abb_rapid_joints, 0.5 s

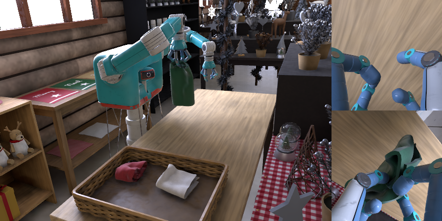R joints 112 38 -63 106 117 -100 11, 323 -42 1146, 2 -2 -100, 9 100 -2, 8, tips 0 -5 122, 19 0 91, 0 17 123, -19 0 91. L joints 80 94 -82 122 98 -76 -67, 369 393 952, 0 0 -100, 36 93 0, 37, tips 0 27 120, 19 0 91, 0 -23 123, -19 0 91. Torso joints 423. Base. Camera 818 -1377 1445, -38 85 -36, 92 38 -7
T_ROB_R: MoveAbsJ [111.8,38.5,-62.7,105.9,117.4,-99.8,11.5], vmax, fine, tool0;
T_ROB_R: g_MoveTo 8.1;
T_ROB_R: Set_thumb [0.0,-5.0,121.5];
T_ROB_R: Set_index [19.1,0.0,90.9];
T_ROB_R: Set_middle [0.0,16.5,123.2];
T_ROB_R: Set_ring [-19.1,0.0,90.9];
T_ROB_L: MoveAbsJ [79.8,94.5,-81.5,122.4,98.3,-76.4,-67.2], vmax, fine, tool0;
T_ROB_L: g_MoveTo 37.0;
T_ROB_L: Set_thumb [0.0,27.5,120.5];
T_ROB_L: Set_index [19.3,0.0,91.1];
T_ROB_L: Set_middle [0.0,-22.9,123.3];
T_ROB_L: Set_ring [-19.5,0.0,91.1];
Set_torso [423.3];
Set_base [0.0,0.0,0.0];

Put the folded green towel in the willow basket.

T_ROB_R: MoveAbsJ [111.9,58.1,-68.0,113.3,117.0,-101.8,13.1], vmax, fine, tool0;
T_ROB_R: g_MoveTo 0.1;
T_ROB_R: Set_thumb [0.0,1.2,117.7];
T_ROB_R: Set_index [19.2,0.0,90.9];
T_ROB_R: Set_middle [0.0,3.9,117.3];
T_ROB_R: Set_ring [-19.2,0.0,90.9];
T_ROB_L: MoveAbsJ [79.8,94.6,-81.5,122.5,98.4,-76.4,-67.3], vmax, fine, tool0;
T_ROB_L: g_MoveTo 37.1;
T_ROB_L: Set_index [19.2,0.0,91.5];
T_ROB_L: Set_middle [0.0,-22.8,123.5];
T_ROB_L: Set_ring [-19.6,0.0,91.0];
